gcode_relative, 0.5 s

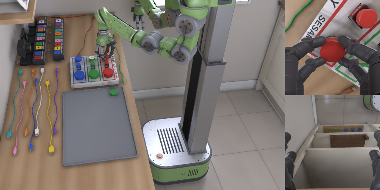R 187 -543 -4, 0 0 -100, 0 100 0, 126, tips 18 -74 147, 18 74 147, -18 74 147, -18 -74 147. L 457 -110 56, 0 0 -100, 78 63 0, 18, tips 20 16 145, 18 -18 145, -18 -18 145, -18 17 145. Base. Camera 551 1483 1157, -15 -74 -66, -98 17 3

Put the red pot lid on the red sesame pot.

T2 G91 G1 X0.5 Y-0.5 Z0.5 A0.0 B0.0 C0.0 S43.0
T2 M100 (thumb) 0.0 35.1 8.5
T2 M100 (index) 0.0 -41.1 11.6
T2 M100 (middle) 0.0 -41.9 11.6
T2 M100 (ring) 0.0 39.9 11.4
